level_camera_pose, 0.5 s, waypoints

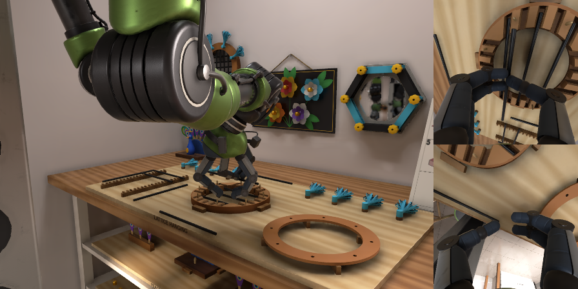R 17 228 692, 3 100 -1, 99 -3 -15, 17, tips 0 -18 129, 12 17 131, -12 17 131. L 54 245 899, 16 97 19, -68 25 -69, 0, tips 0 9 129, 12 -5 131, -12 -5 131. Base. Camera 1048, 0 17 99, 100 2 0
R504557423503600499599497485017t500500500i500500500m500500500 L513561475516597519432525431000t500500500i500500500m500500500 B500500500

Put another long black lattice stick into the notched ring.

L517563469513598514430520431000t500484488i500513491m500513491
